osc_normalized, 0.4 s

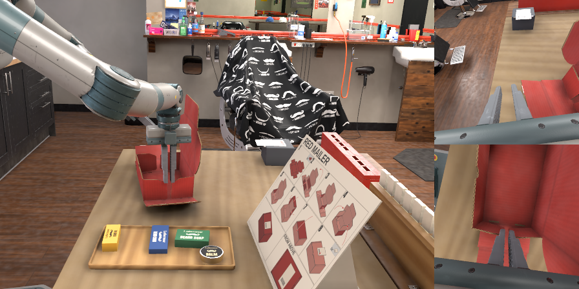R 571 -132 76, 0 -1 -100, 100 1 0, 9. L 591 302 93, 71 -1 -71, 0 -100 1, 24. Base. Camera 397 -1377 594, 24 92 -31, 97 -24 3

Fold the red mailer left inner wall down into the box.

[0.000, 0.000, 0.000, 0.000, 0.000, 0.000, 0.81, 0.023, -0.010, -0.156, 0.002, -0.002, 0.003, 0.63, 0.000, 0.000, 0.000]
